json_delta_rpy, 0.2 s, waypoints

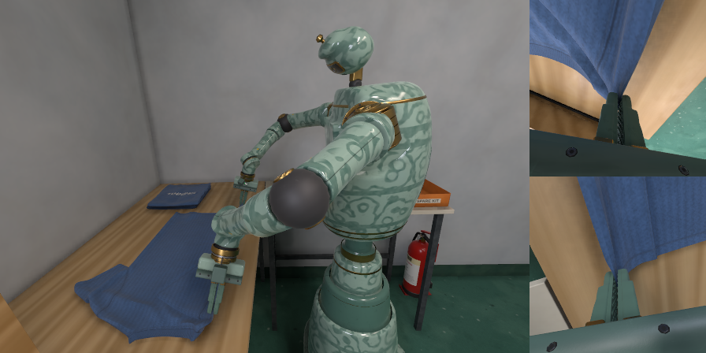R 497 -237 866, 24 2 -97, 96 9 25, 3. L 430 393 864, 19 37 -91, -97 -10 -24, 3. Base. Camera 218 859 1357, 14 -94 -31, -99 -13 -4

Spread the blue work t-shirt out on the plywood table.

{"right": {"position": {"x": -19.6, "y": -2.2, "z": -22.2}, "rotation": {"roll": 0.3, "pitch": -0.6, "yaw": 0.0}, "grip": 0.00}, "left": {"position": {"x": -19.6, "y": -2.5, "z": -22.6}, "rotation": {"roll": 0.2, "pitch": -0.5, "yaw": 0.0}, "grip": 0.04}, "base": {"forward": -0.1, "left": 0.0, "turn_left": 0.0}}
